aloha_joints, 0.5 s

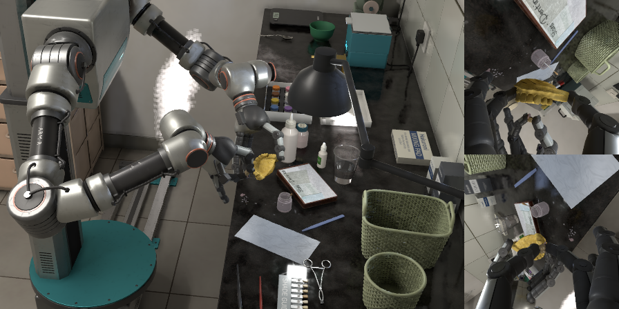R joints 8 66 -1 119 -103 62 5, 526 -327 120, 61 40 -68, -67 -21 -72, 6, tips 0 -11 145, 23 82 144, 0 12 147, -23 80 144. L joints 53 -7 -51 81 -142 66 38, 570 -259 106, 39 -68 -62, 76 -15 64, 69, tips 0 46 145, 23 -78 145, 0 -42 147, -23 -78 145. Torso joints 610. Camera 583 -1553 1000, -6 83 -56, 99 10 4
[0.923, -0.128, -0.894, 1.415, -2.471, 1.149, 0.656, 0.55, 0.000, 0.046, 0.145, 0.023, -0.078, 0.145, 0.000, -0.042, 0.147, -0.023, -0.078, 0.145, 0.144, 1.146, -0.012, 2.079, -1.804, 1.076, 0.093, 0.04, 0.000, -0.011, 0.145, 0.023, 0.082, 0.144, 0.000, 0.012, 0.147, -0.023, 0.080, 0.144, 0.610]

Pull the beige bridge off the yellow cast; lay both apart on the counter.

[0.785, -0.161, -0.750, 1.380, -2.436, 1.186, 0.920, 0.43, 0.000, 0.021, 0.141, 0.023, -0.079, 0.145, 0.000, -0.006, 0.138, -0.023, -0.079, 0.145, -0.062, 1.133, 0.229, 1.830, -1.556, 1.086, 0.406, 0.00, 0.000, -0.002, 0.141, 0.023, 0.080, 0.145, 0.000, -0.004, 0.140, -0.023, 0.078, 0.145, 0.610]
